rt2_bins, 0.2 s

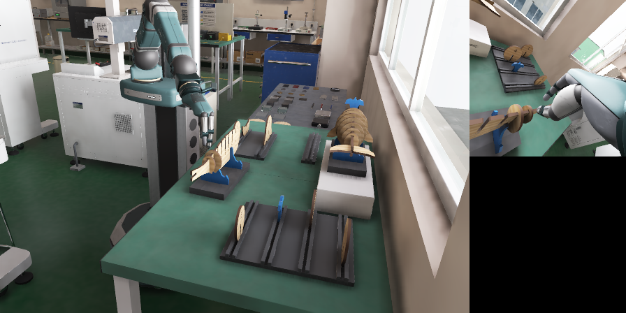R 508 617 170, 12 19 -97, 61 76 23, 8, tips 15 31 125, 16 63 126, 7 44 74. Base. Camera 1306 1146 541, -80 -44 -40, -49 87 3

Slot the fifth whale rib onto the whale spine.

0 131 131 128 113 113 148 236 128 128 128 128 128 128 128 128 128 128 128 128
